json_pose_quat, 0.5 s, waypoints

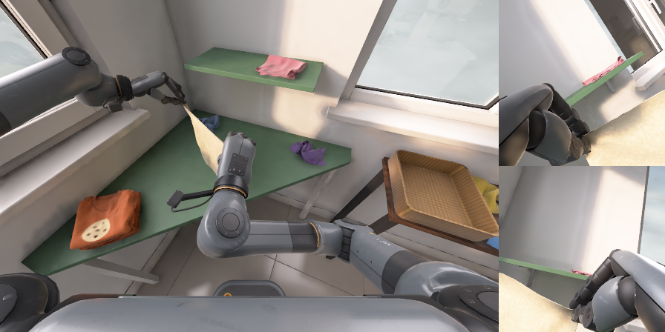R 439 49 1104, 82 16 -54, 56 -38 74, 0, tips 15 39 124, 23 47 124, 6 50 126, -13 47 121. L 646 229 1108, 30 -53 -80, -54 60 -60, 0, tips 15 -42 123, 24 -49 125, 6 -49 126, -13 -48 121. Base. Head 0 50. Camera 127 0 1396, 64 0 -77, 0 -100 0
{"right": {"position": [0.439, 0.049, 1.104], "rotation": [0.204, 0.709, 0.520, 0.432], "gripper": 0.000, "thumb": [0.015, 0.039, 0.124], "index": [0.023, 0.047, 0.124], "middle": [0.006, 0.050, 0.126], "ring": [-0.013, 0.047, 0.121]}, "left": {"position": [0.646, 0.229, 1.108], "rotation": [0.054, -0.321, 0.891, -0.315], "gripper": 0.000, "thumb": [0.015, -0.042, 0.123], "index": [0.024, -0.049, 0.125], "middle": [0.006, -0.049, 0.126], "ring": [-0.013, -0.048, 0.121]}, "base": [0.000, 0.000, 0.000], "head": [0.001, 0.881]}

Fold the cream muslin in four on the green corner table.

{"right": {"position": [0.398, 0.091, 1.100], "rotation": [0.225, 0.756, 0.412, 0.456], "thumb": [0.020, 0.068, 0.110], "index": [0.023, 0.032, 0.117], "middle": [0.006, 0.038, 0.120], "ring": [-0.013, 0.048, 0.121]}, "left": {"position": [0.650, 0.205, 1.103], "rotation": [0.045, -0.243, 0.922, -0.298], "thumb": [0.020, -0.070, 0.110], "index": [0.022, -0.032, 0.116], "middle": [0.006, -0.039, 0.120]}}
